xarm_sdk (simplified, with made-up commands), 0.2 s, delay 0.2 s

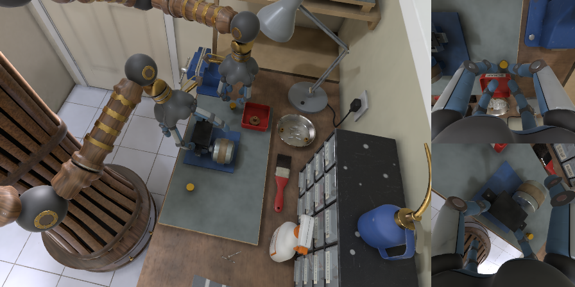R 430 387 134, 43 18 -88, 38 -93 0, 82, tips 0 -51 179, 115 0 177, 0 51 179, -115 0 177. L 455 605 132, 0 0 -100, -92 40 0, 40, tips 0 30 179, 30 0 179, 0 -30 179, -30 0 179. Camera 722 25 876, -24 43 -87, 83 55 4
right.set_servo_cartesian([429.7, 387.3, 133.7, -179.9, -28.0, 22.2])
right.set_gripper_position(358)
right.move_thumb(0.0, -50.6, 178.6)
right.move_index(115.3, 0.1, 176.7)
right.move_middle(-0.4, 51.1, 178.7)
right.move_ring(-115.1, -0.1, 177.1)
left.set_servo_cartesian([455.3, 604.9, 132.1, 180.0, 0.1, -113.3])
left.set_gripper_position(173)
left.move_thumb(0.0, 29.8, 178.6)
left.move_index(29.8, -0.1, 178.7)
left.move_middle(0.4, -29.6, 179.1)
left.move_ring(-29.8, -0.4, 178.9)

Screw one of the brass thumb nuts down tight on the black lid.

right.set_servo_cartesian([429.4, 387.8, 124.4, -179.9, -28.0, 22.2])
right.set_gripper_position(292)
right.move_thumb(0.0, -37.3, 174.8)
right.move_index(115.4, 0.1, 176.6)
right.move_middle(-0.9, 32.2, 172.6)
right.move_ring(-115.0, -0.1, 177.1)
left.set_servo_cartesian([456.0, 606.7, 91.3, 180.0, 0.1, -113.3])
left.move_thumb(0.0, 30.0, 178.7)
left.move_index(29.6, -0.1, 179.3)
left.move_middle(0.4, -29.6, 179.2)
left.move_ring(-29.8, -0.4, 179.0)
